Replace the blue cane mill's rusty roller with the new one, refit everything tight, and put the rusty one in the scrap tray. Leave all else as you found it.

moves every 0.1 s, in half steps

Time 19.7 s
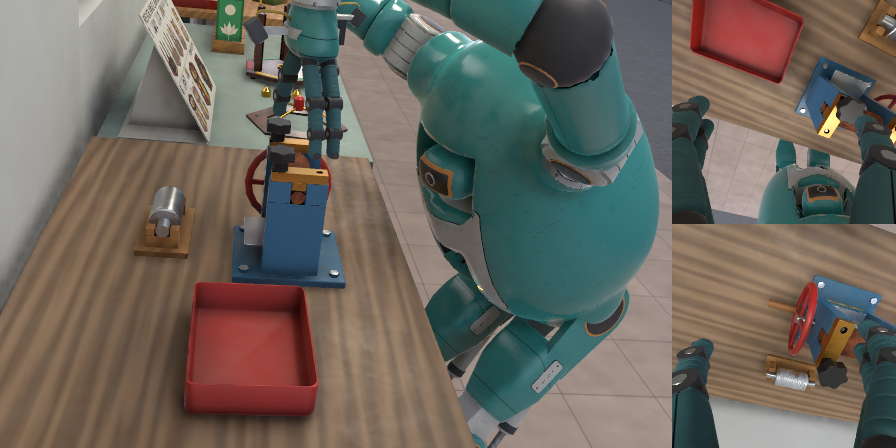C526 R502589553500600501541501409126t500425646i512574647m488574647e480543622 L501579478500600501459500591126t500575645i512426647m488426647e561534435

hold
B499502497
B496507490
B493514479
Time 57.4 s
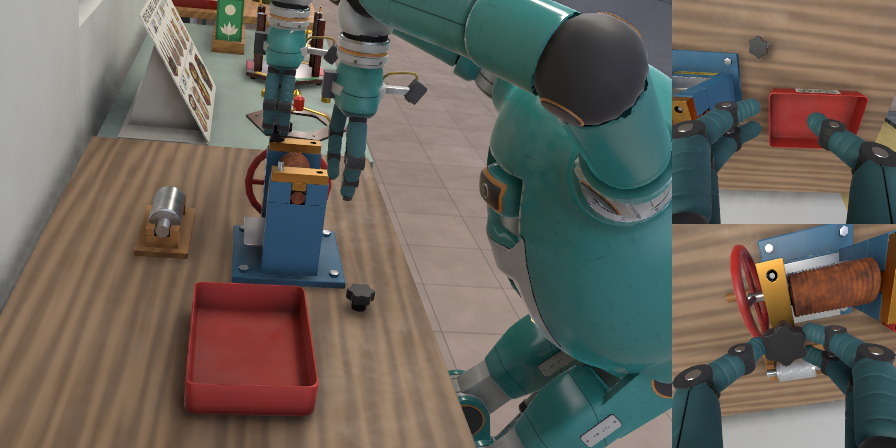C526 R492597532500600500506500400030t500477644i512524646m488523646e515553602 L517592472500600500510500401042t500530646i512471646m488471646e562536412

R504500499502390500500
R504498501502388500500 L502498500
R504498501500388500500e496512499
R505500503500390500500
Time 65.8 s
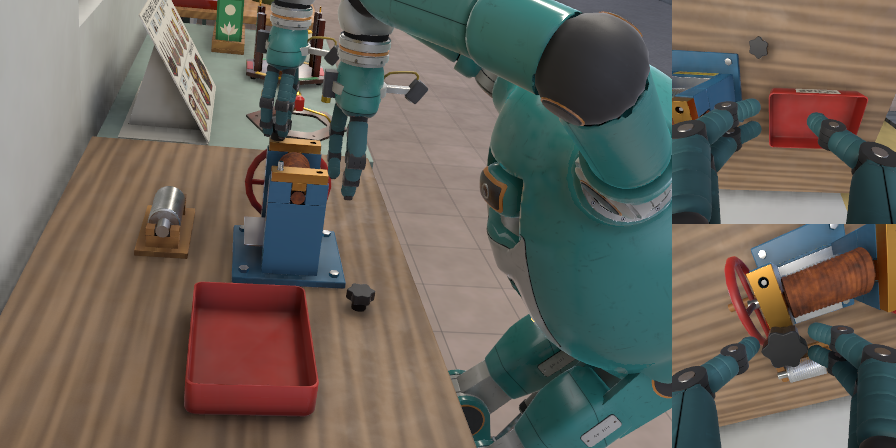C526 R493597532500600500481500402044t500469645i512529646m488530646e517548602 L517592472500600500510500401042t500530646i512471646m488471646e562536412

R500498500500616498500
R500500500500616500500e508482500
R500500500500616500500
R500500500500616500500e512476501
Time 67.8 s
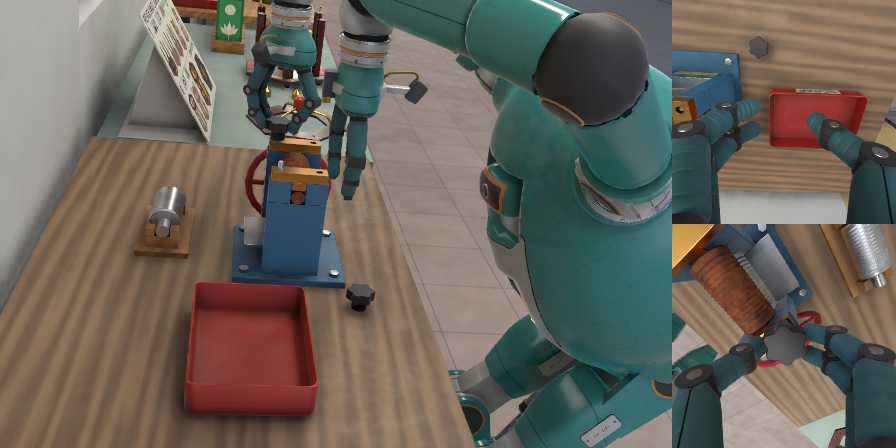C526 R493597532500600500406500534030t500477645i512524646m488523646e521539601 L517592473500600500510500400042t500530646i512471646m488471646e562536412

R500498498500384502500
R500498498500382500500e491518502
R501500496500382500500
R501500496500384500500t500521492i500482495
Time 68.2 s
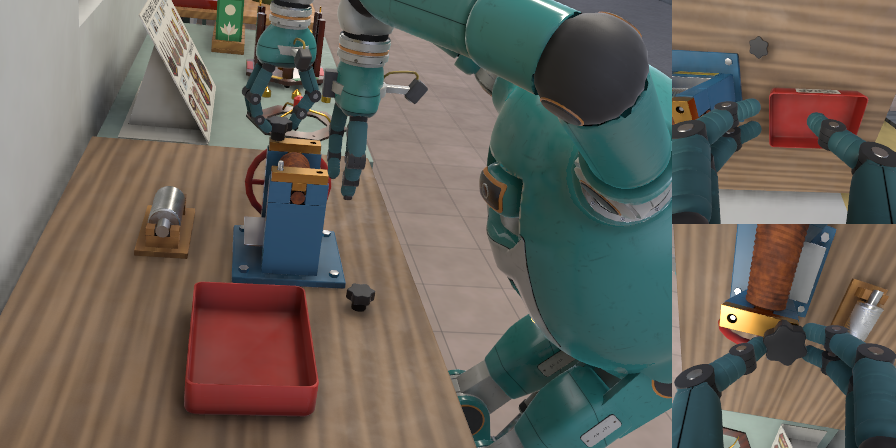C526 R493597532500600500414500449030t500477645i512524646m488523646e519543602 L517592473500600500510500400042t500530646i512471646m488471646e562536412

R503498497500382500500e492518500
R503500497500382500500i500483495
R505500497500382500500t500520493m500484495e492516498
R505500497500382500500
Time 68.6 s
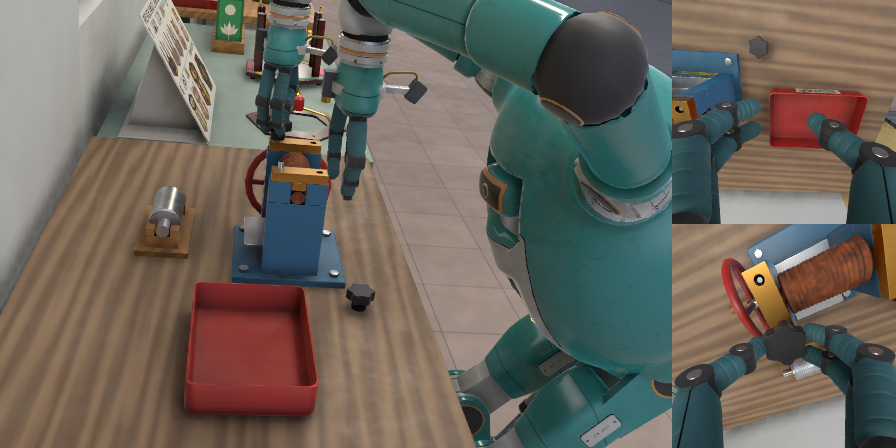C526 R492596532499600500473500404030t500477645i512524646m488523646e517548602 L517592472500600500510500401042t500530646i512471646m488471646e562536412

R507500498502382500500t500519493i500484495
R507500498502382500500m500485495e495514497
R507500498500382498500t500519493i500485495
R506500499500382498500
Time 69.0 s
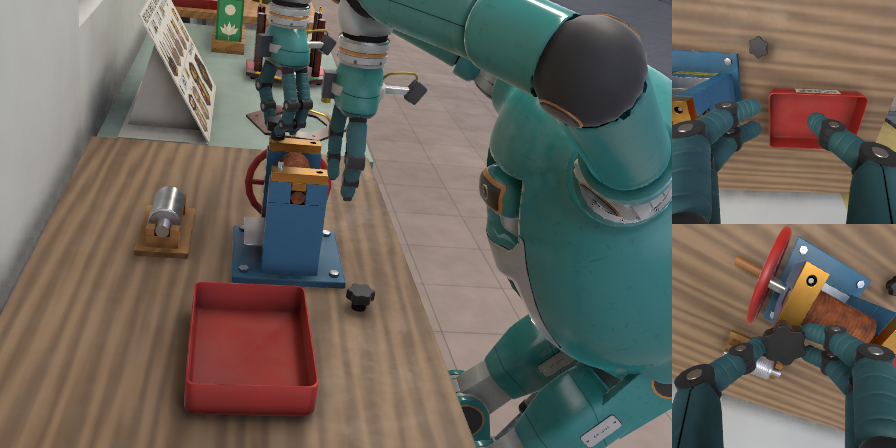C526 R492596532500600500566500425030t500476645i512524646m488523646e516552601 L517592472500600500510500400042t500530646i512471646m488471646e562536412

R508500500500382500500t500519493m500486496e496512501
R508500502501382502500e496512501
R506500501502382500500i500486496e496512499
R505500503502382500500
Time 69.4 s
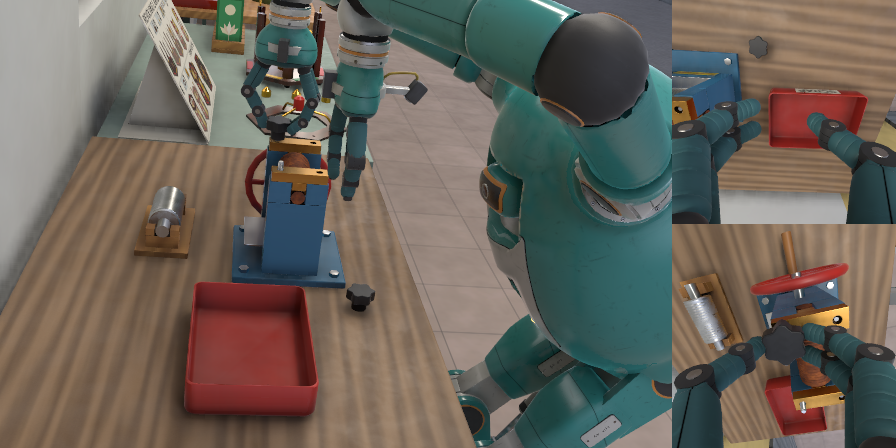C526 R493596531499600500600501493030t500476645i512523646m488522646e514555601 L517592472500600500510500401042t500530646i512471646m488471646e562536412

R505500503500382500500t500513496i500491498m500491498
R503500503500382500500t500503499i500498499m500498499e496512499
R503500503502398500500t500499500i500501500m500501500
R501500502502442500500t500498500i500503500m500503500
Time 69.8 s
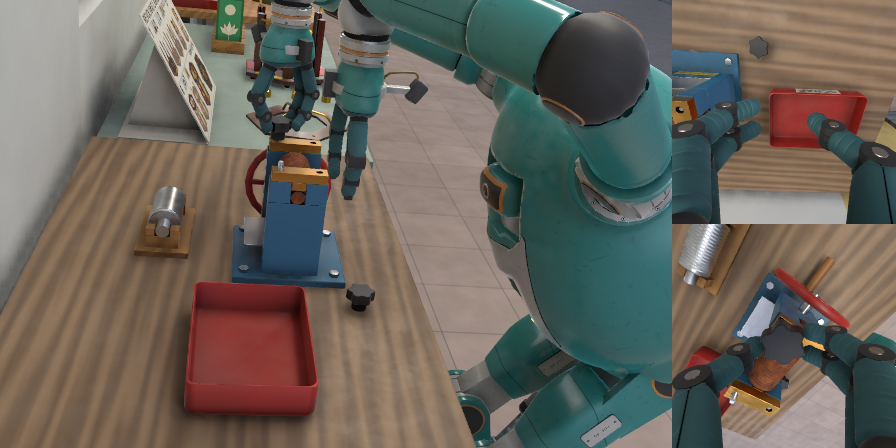C526 R493596532500600500568500573034t500473646i512524646m488523646e513558601 L517592472500600500510500400042t500530646i512471646m488471646e562536412

R501500502500480500500t500498500i500504500m500504500
Rt500496500i500505500m500506500
Ri500503500
Ri500502500
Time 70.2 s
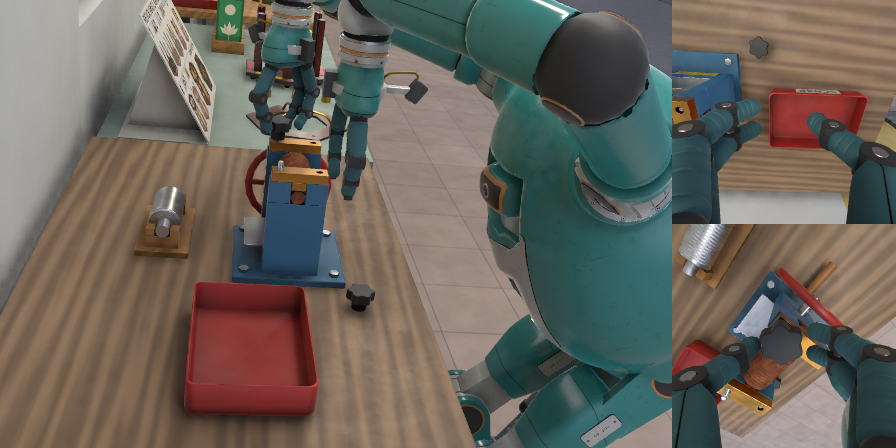C526 R493596532500600500565500576042t500469646i512529646m488529646e513558601 L517592472500600500510500400042t500530646i512471646m488471646e562536412

R498502500500522500500
R498500500500568500500
R500500500500602498500e504488501
R500500498500612498500
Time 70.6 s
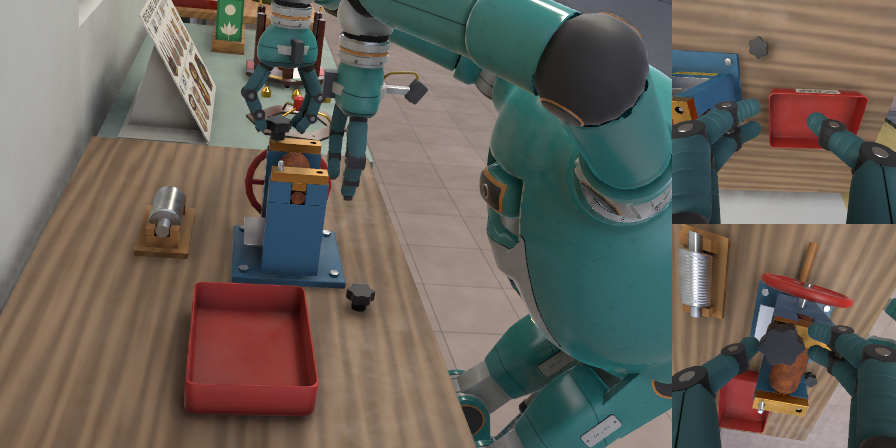C526 R493596532500600500595500530044t500469646i512529646m488530646e514557601 L517592472500600500510500400042t500530646i512471646m488471646e562536412

R499498498500614500500e506482501
R500498500500614500500
R500500500500616500500
R500502500500614500500e506484501
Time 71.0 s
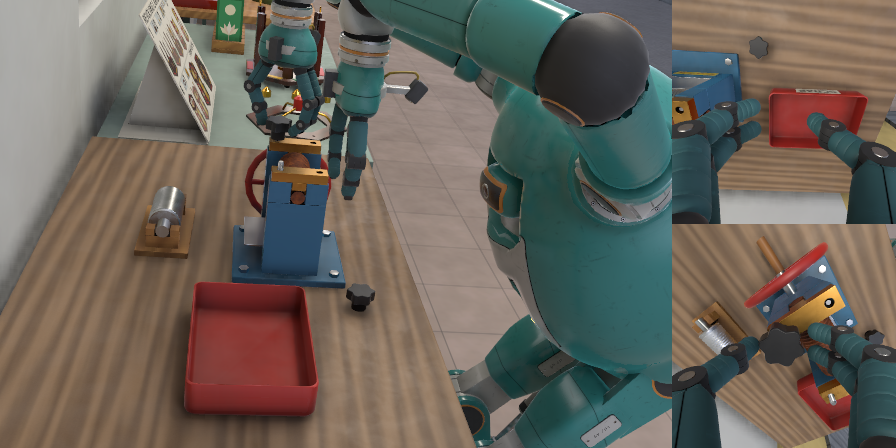C526 R493596532499600500585501447044t500469646i512529646m488530646e515554601 L517592472500600500510500401042t500530646i512471646m488471646e562536412

R500500500500614498500
R500498500499614498500e508480502
R498500500498616500500
R500500502500614500500
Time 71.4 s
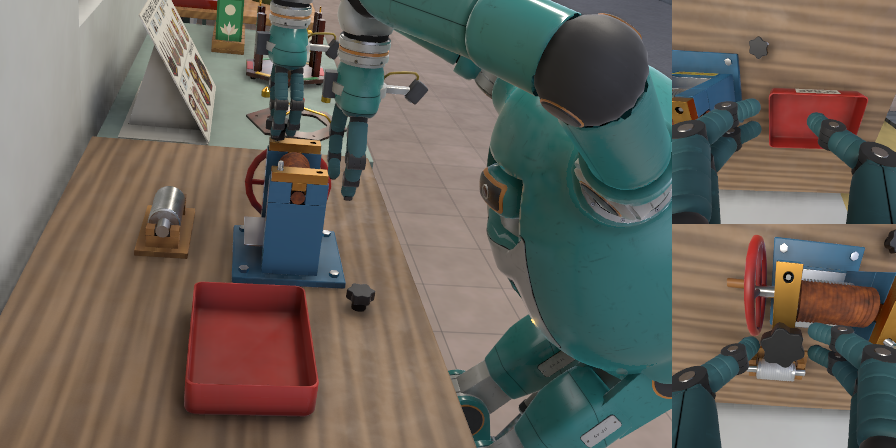C526 R493596532500600500514500401044t500469646i512529646m488530646e516550601 L517592472500600500510500400042t500530646i512471646m488471646e562536412

R500500500500614500500e506482499
R500500500500616498500
R500500500500616498500e508480500
R500500500500614500500
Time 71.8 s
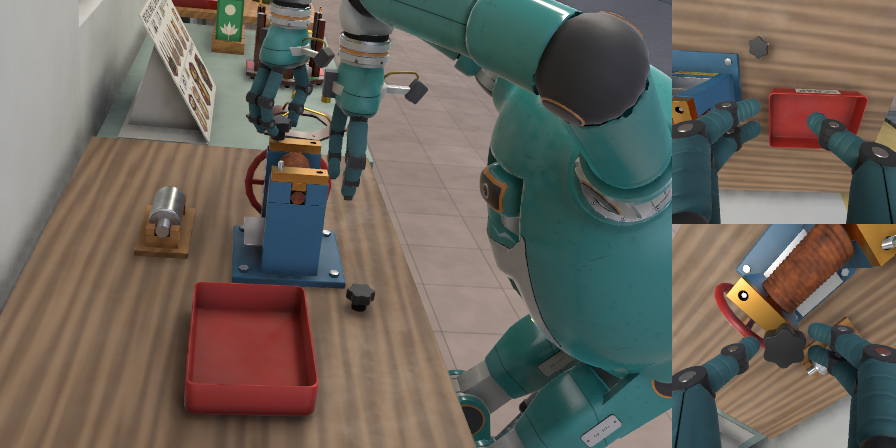C526 R493596532500600501434501425044t500469646i512529646m488530646e518546601 L517592472500600500510500401042t500530646i512471646m488471646e562536412

R500498500500614500500
R502500500500614500500e510480500
R500500502500614500500
R500500500498614500500e511478498
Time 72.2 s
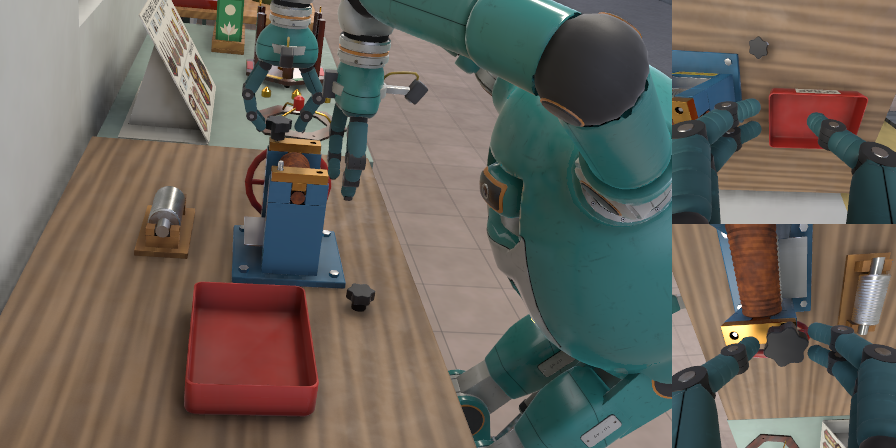C526 R493596532500600500400500502044t500469646i512529646m488530646e520542601 L517592472500600500510500400042t500530646i512471646m488471646e562536412

R500500500498616500500
R502500500500614500500
R500500500500614500500t500506500i500496501m500495500e512478495
R500500500500614500500
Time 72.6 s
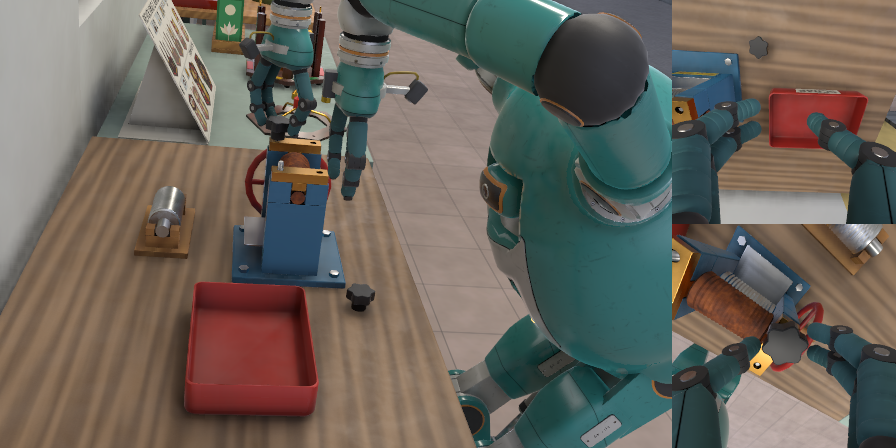C526 R493596532500600500437500577039t500472646i512528647m488528646e522537601 L517592472500600500510500400042t500530646i512471646m488471646e562536412

R500498500500592500500t500506500i500496500
R500500500498548500500t500502500i500495500m500495500
Rt500505498i500495498m500497499
R500500500t500517494i500487496m500488497
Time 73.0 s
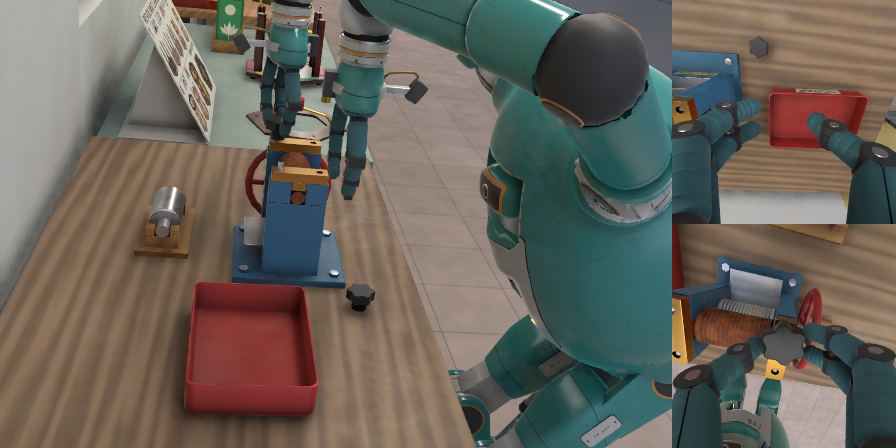C526 R493596532500600499464501593034t500474646i512525647m488524646e523535600 L517592472500600500510500400042t500530646i512471646m488471646e562536412

R500500498500478500500t500528488i500480493m500481493
R500500498502432500500i500480493m500481493e494508499
R500498500502398500500i500479493m500480493
R500498500500388500500t500524490m500481494
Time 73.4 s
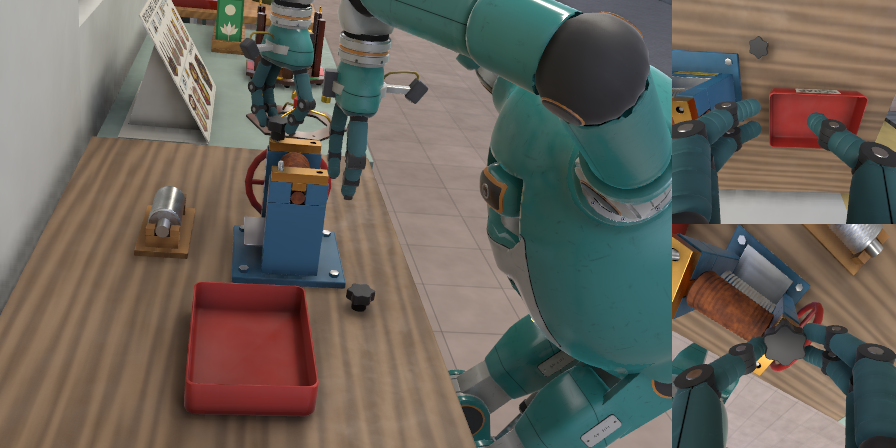C526 R493596532500600500421500561030t500477645i512524646m488523646e522537600 L517592472500600500510500401042t500530646i512471646m488471646e562536412

R500498500500384500500i500480494e491520504
R500498498500384500500t500523491m500482494
R500498498500384500500i500481494e491518502
R500498498500384500500
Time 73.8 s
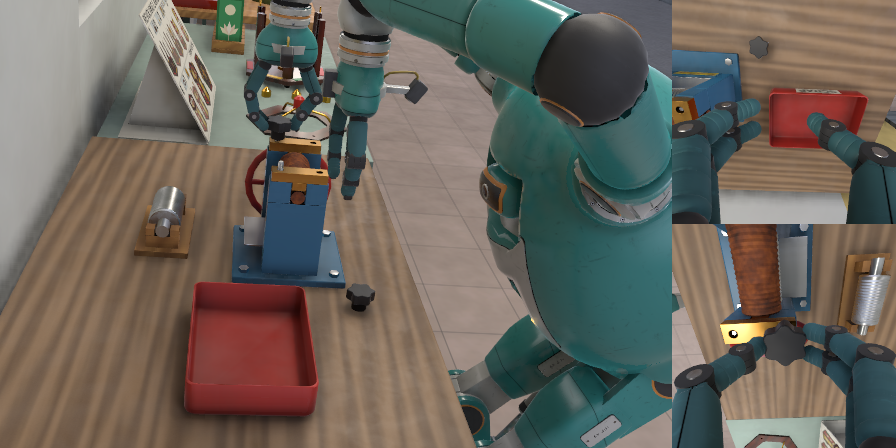C526 R493596532500600500402500479030t500477645i512524646m488523646e520542601 L517592473500600500510500400042t500530646i512471646m488471646e562536412

R501500496500386500500
R501500496500386500500t500522491m500483494e492518500
R503498497500384500500
R503498497500384500500i500482495m500483495e493514496
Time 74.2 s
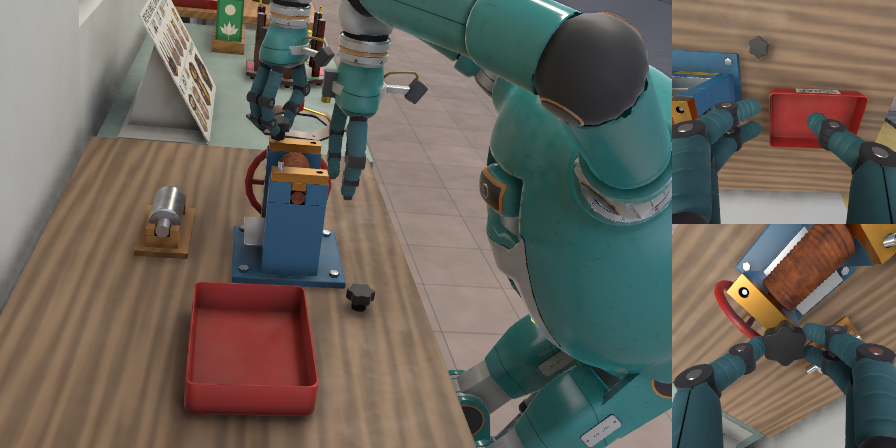C526 R493596532500600500452500412030t500477645i512524646m488523646e518546601 L517592473500600500510500400042t500530646i512471646m488471646e562536412

R503500497500386500500t500521492
R505500497500384500500
R505498497500384500500e494514499
R505500497500384500500
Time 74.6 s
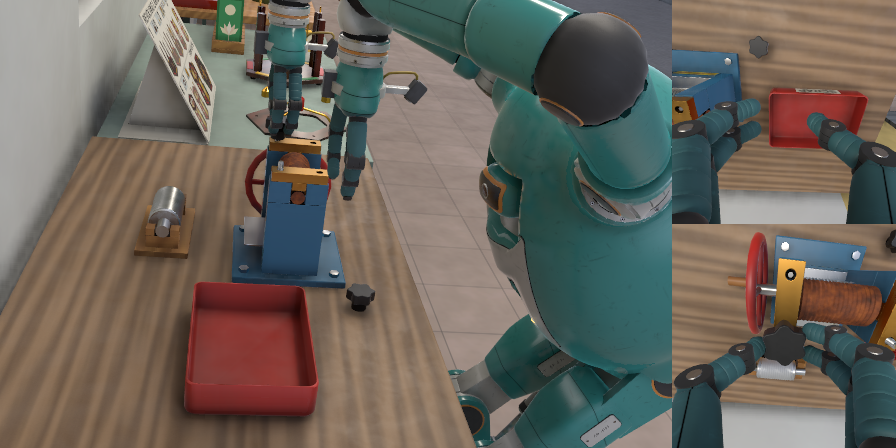C526 R492596532500600500536500407030t500476645i512524647m488523646e516550601 L517592472500600500510500401042t500530646i512471646m488471646e562536412

R504500499500384500500
R504500499500384500500t500520492i500484495m500485495e494516499
R504500499502384500500t500520493
R504500501501384502500t500519493i500485495m500486495e496512499
